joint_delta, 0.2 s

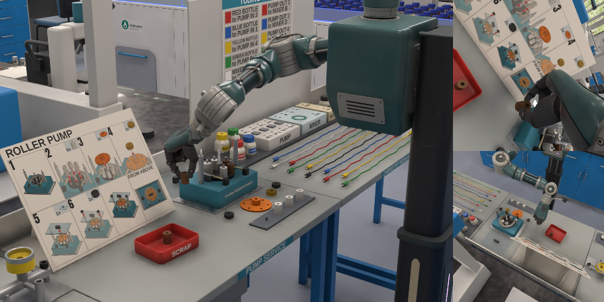R joints 77 6 -101 100 36 -88 80, 490 125 151, 7 -24 -97, 96 27 0, 6, tips 15 32 124, 16 61 125, 6 45 63, -10 42 56, -22 42 51. Torso joints 785. Base. Camera -528 1342 768, 56 -76 -33, -81 -59 0

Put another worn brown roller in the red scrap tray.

R466421486433474525483494t501512497i502489496m500500500r500500500l501499501
